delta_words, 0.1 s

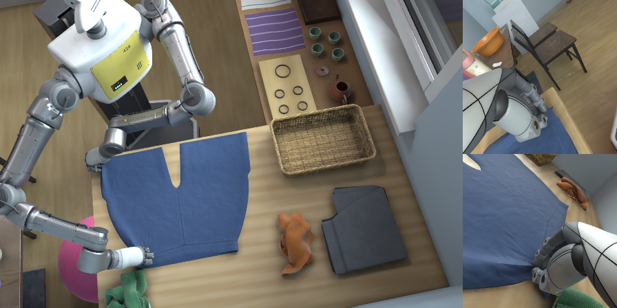R -394 1519 215, 2 100 0, 98 -2 18, 2, tips 18 47 130, 24 63 133, 6 67 134, -11 66 131. L -582 1520 590, -1 100 0, 98 1 19, 0, tips 19 -49 129, 24 -62 133, 6 -65 133, -11 -66 131. Base. Camera 1534, -3 92 38, 100 4 0

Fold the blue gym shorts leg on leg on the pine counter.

R right 2 down 4 tipaway 0 close 2t499505498i500496499m500497500r500497500 L right 2 down 3 tipaway 0t499499500i499506498m500502500r500504500 B500500500
